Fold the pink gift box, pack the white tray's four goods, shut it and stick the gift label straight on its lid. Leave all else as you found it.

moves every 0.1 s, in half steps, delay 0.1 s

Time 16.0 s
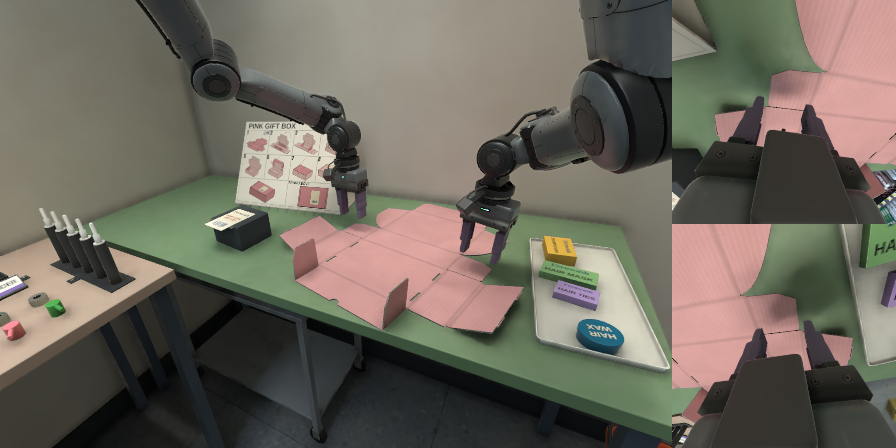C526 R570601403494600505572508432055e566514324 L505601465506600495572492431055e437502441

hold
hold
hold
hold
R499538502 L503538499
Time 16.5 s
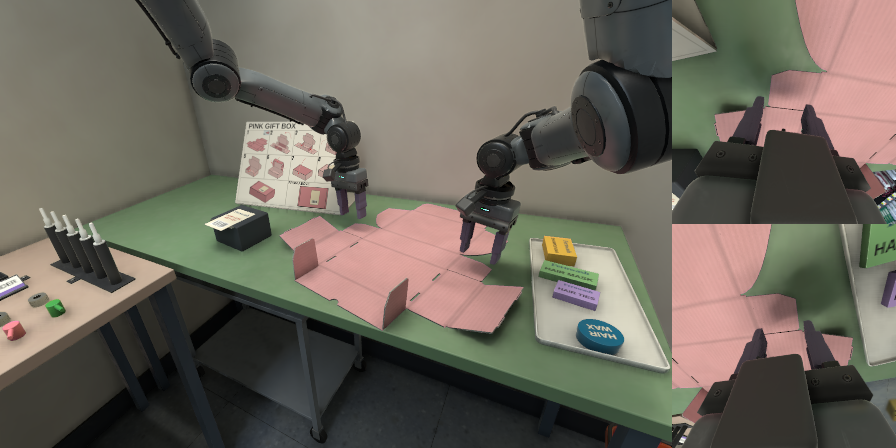C526 R570601403495600506572508432055e566514324 L505601465506600495572492431055e437502441

R498572503 L504570498
R502558501 L502556497
R499526502 L503526499
R492508509 L508510495
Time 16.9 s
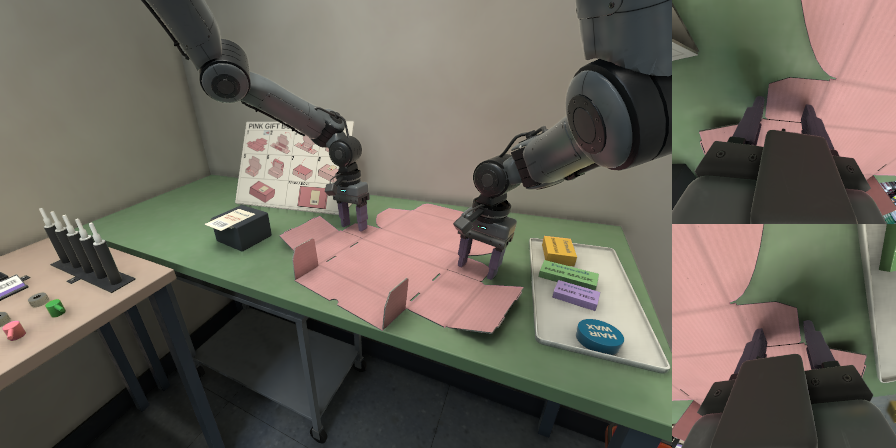C526 R570611404494600505572507432055e567514327 L506611464506600494572492431055e444503438

R485502512 L515502488
R484498514 L516498486
R489490510 L512490489
R485474512 L513474487
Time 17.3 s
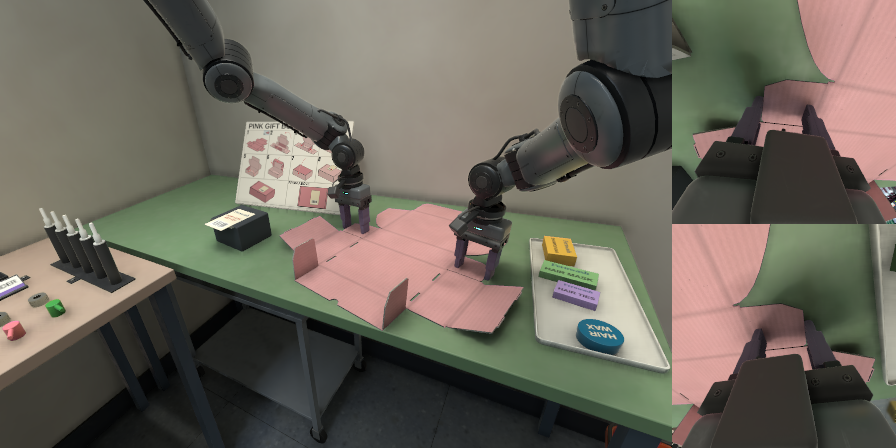C526 R569612405496600504572506431057e566514328 L507612464505600496573494432057e445503438

R484462514 L517462485
R478458519e494502501 L523458479
R478462519 L523462479
R500488500504500505507 L501490498496500495506
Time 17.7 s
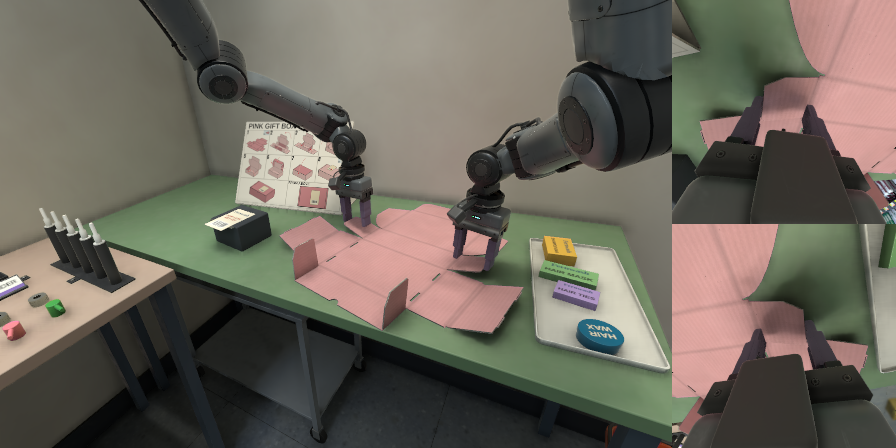C526 R568605406496600504572505431058e565515327 L508605463504600496573495432058e441503438

R521520478 L478522519
R526542474506500506500 L474542522494500494500
R513544487507500507500 L487542513493500493510
R494526506507500507500 L506526494493500493500
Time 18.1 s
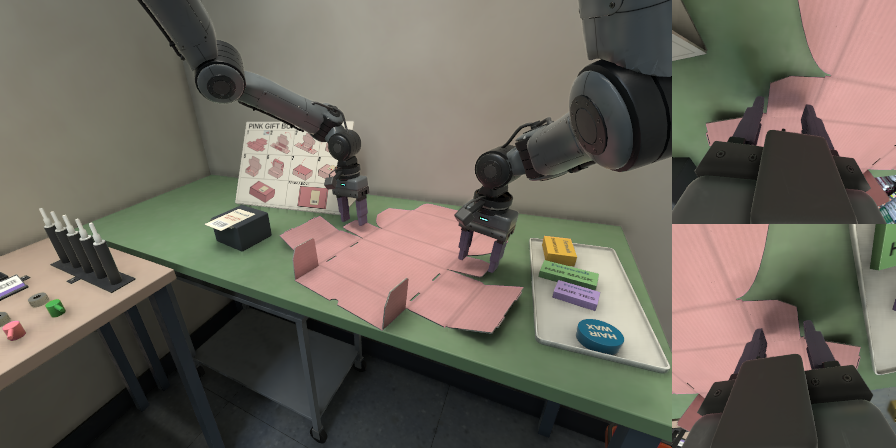C526 R570607403493600506572509431055e567514325 L505608465507600493572490432054e441503439

R481502519509500508500 L519502481494500491500
R477470521511500512500 L522470481491500487500
R477446521514500516494 L522446481488500485494e469498511
R466438531516500520500 L532438473483500482500
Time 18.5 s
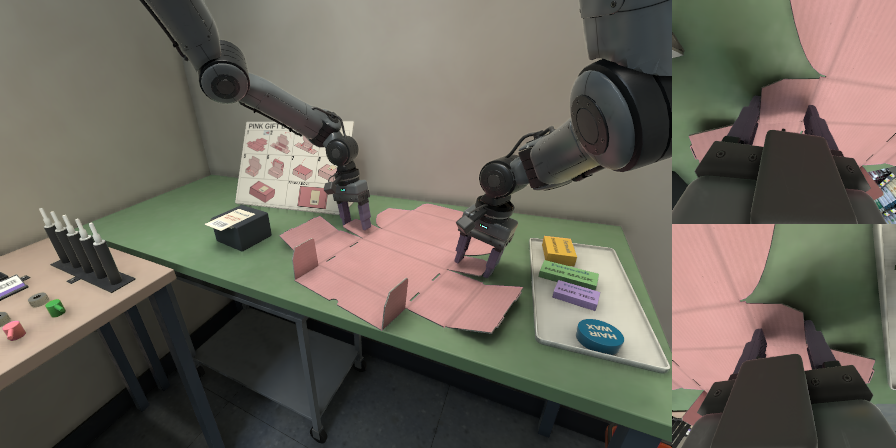C526 R568608406487598513571518432056e566514324 L508608463514598487571481433066e441503439

R454444542517500518483 L545444460481500481473
R444464547513500513500 L554464449487500487500
R444484547 L555486447
R443506551 L558506447
